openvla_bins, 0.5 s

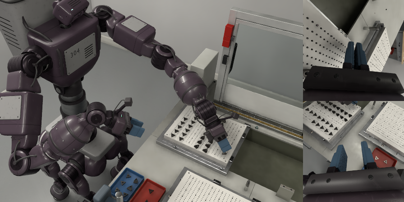R -47 106 1139, 87 35 34, 15 47 -87, 34. L 304 191 1228, 48 88 3, -3 5 -100, 4. Camera 1022, 0 -75 -66

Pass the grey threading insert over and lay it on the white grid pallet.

128 128 128 128 128 128 93 129 132 131 128 128 128 1
